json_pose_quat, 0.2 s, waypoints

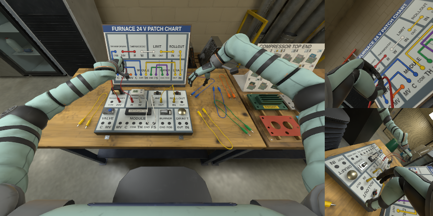R 541 -180 193, 0 0 -100, 0 100 0, 55, tips 13 6 104, 20 73 105, 5 73 105. L 684 228 191, 53 1 -85, -85 -1 -53, 0, tips 15 -30 91, 16 -43 92, 5 -37 56. Base. Head 0 49. Camera 121 0 571, 58 0 -81, 0 -100 0
{"right": {"position": [0.541, -0.180, 0.193], "rotation": [0.000, 0.001, 1.000, 0.002], "gripper": 0.055, "thumb": [0.013, 0.006, 0.104], "index": [0.020, 0.073, 0.105], "middle": [0.005, 0.073, 0.105]}, "left": {"position": [0.684, 0.228, 0.191], "rotation": [0.194, -0.683, 0.678, -0.192], "gripper": 0.000, "thumb": [0.015, -0.030, 0.091], "index": [0.016, -0.043, 0.092], "middle": [0.005, -0.037, 0.056]}, "base": [0.000, 0.000, 0.000], "head": [0.000, 0.851]}

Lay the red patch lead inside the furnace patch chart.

{"right": {"thumb": [0.013, 0.005, 0.104], "index": [0.020, 0.072, 0.105]}, "left": {"position": [0.707, 0.228, 0.165], "rotation": [0.212, -0.678, 0.672, -0.209], "thumb": [0.015, -0.034, 0.089], "index": [0.017, -0.039, 0.089]}, "head": [0.001, 0.849]}
